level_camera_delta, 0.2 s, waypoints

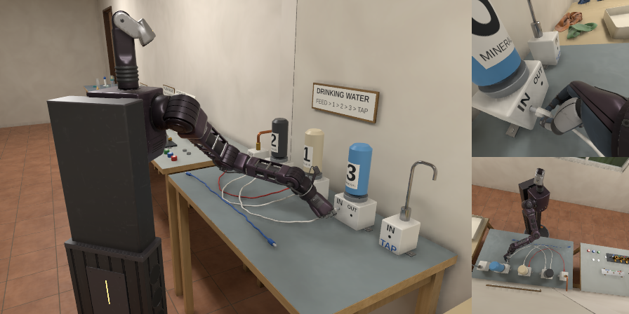R 341 591 1124, 52 67 53, 45 31 -84, 4, tips 13 27 104, 14 50 105, 5 38 52, -8 36 47, -18 35 42. Base. Camera 636, 0 32 95, 100 1 0

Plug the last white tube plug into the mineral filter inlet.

R502504500500500501496t501513496i502487495m500500501r500500500l500499500 B500500500
